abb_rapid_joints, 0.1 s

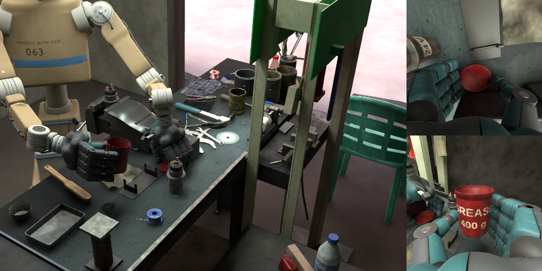R joints 58 -8 37 79 -46 0, 747 219 179, 40 90 -18, 91 -38 15, 69, tips 0 -49 180, 43 46 183, 14 46 183, -14 46 183, -43 46 183. L joints 34 33 78 -152 105 -143, 594 429 33, 9 6 -99, -81 -57 -11, 77, tips 0 56 180, 43 -47 183, 14 -47 183, -14 -47 183, -43 -47 183. Torso joints 498. Camera 2074 192 1094, -82 21 -53, 23 97 2
T_ROB_R: MoveAbsJ [58.0,-7.9,36.8,78.8,-45.6,0.4], vmax, fine, tool0;
T_ROB_R: g_MoveTo 69.1;
T_ROB_R: Set_thumb [0.0,-48.9,179.7];
T_ROB_R: Set_index [42.7,46.1,183.4];
T_ROB_R: Set_middle [14.2,46.1,183.4];
T_ROB_R: Set_ring [-14.2,46.1,183.4];
T_ROB_R: Set_little [-42.7,46.0,183.4];
T_ROB_L: MoveAbsJ [33.7,32.8,77.5,-151.9,105.0,-142.8], vmax, fine, tool0;
T_ROB_L: g_MoveTo 76.8;
T_ROB_L: Set_thumb [0.0,55.7,180.2];
T_ROB_L: Set_index [42.7,-46.9,183.4];
T_ROB_L: Set_middle [14.2,-46.9,183.4];
T_ROB_L: Set_ring [-14.2,-47.0,183.4];
T_ROB_L: Set_little [-42.7,-46.9,183.4];
Set_torso [498.1];

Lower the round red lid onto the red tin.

T_ROB_R: MoveAbsJ [58.1,-7.9,36.6,78.8,-45.5,0.4], vmax, fine, tool0;
T_ROB_R: g_MoveTo 54.2;
T_ROB_R: Set_thumb [0.0,-22.6,174.0];
T_ROB_R: Set_index [42.7,32.3,181.5];
T_ROB_R: Set_middle [14.2,32.3,181.5];
T_ROB_R: Set_ring [-14.2,32.3,181.5];
T_ROB_R: Set_little [-42.7,33.3,181.5];
T_ROB_L: MoveAbsJ [31.1,32.1,82.3,-154.7,103.7,-141.7], vmax, fine, tool0;
T_ROB_L: g_MoveTo 61.8;
T_ROB_L: Set_thumb [0.0,49.9,179.9];
T_ROB_L: Set_index [42.7,-45.0,183.1];
T_ROB_L: Set_middle [14.2,-45.0,183.1];
T_ROB_L: Set_ring [-14.2,-45.1,183.1];
T_ROB_L: Set_little [-42.7,-44.2,184.0];
